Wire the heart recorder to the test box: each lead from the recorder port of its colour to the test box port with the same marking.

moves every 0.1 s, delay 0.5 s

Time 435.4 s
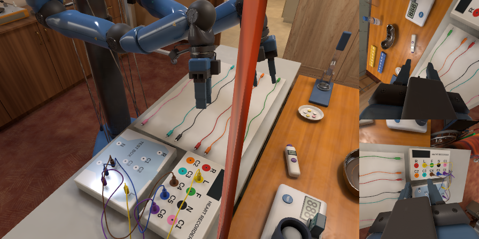C541 R531602391507593463471467410043e462577449 L578598417533593484408535518043e517577486

B502506544
B502504533
B502503520
B501501509
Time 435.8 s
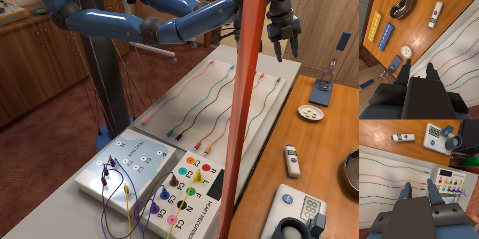C541 R564602421515593466490467406043e484577463 L605599456535593491406535499043e531577511

hold
hold
hold
R500499501
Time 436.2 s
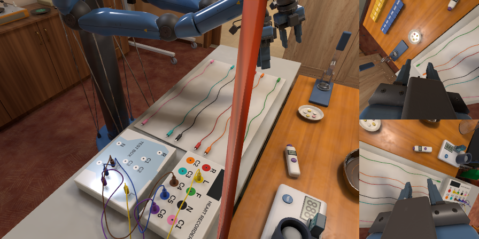C541 R578602439519593467500467406043e494578472 L615598478536593495407535489043e536577525

hold
hold
hold
hold
